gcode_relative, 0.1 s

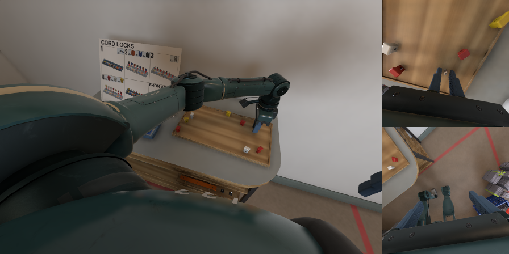R 343 -177 1032, 0 0 -100, 0 -100 0, 110. L 596 108 801, 1 0 -100, 92 40 1, 19. Base. Head 40 48. Camera 90 50 1281, 52 43 -74, 64 -77 0

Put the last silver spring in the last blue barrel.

T2 G91 G1 X-0.1 Y-0.5 Z0.0
